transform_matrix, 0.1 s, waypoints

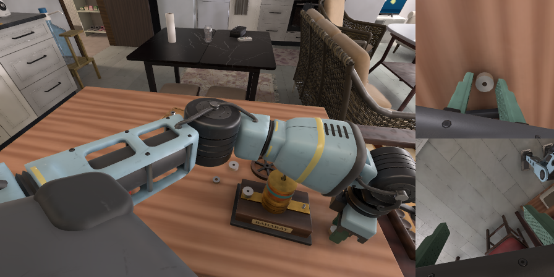R 14 -527 1052, 0 0 -100, 0 100 0, 110. L 538 -52 821, 0 -1 -100, -100 -10 0, 34. Base. Head 40 42. Camera 187 53 1293, 57 47 -67, 64 -77 0
right matrix: -1.000 0.000 -0.001 0.014 0.000 1.000 -0.002 -0.527 0.001 -0.002 -1.000 1.052; gripper: 0.110
left matrix: 0.097 -0.995 0.004 0.538 -0.995 -0.097 -0.009 -0.052 0.009 -0.003 -1.000 0.821; gripper: 0.034
base: 0.000 0.000 0.000
head: 0.692 0.734

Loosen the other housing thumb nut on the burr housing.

right matrix: -1.000 0.000 0.000 0.014 0.000 1.000 -0.001 -0.527 0.000 -0.001 -1.000 1.053
left matrix: 0.114 -0.994 0.005 0.538 -0.993 -0.114 -0.009 -0.052 0.010 -0.004 -1.000 0.857
head: 0.690 0.734
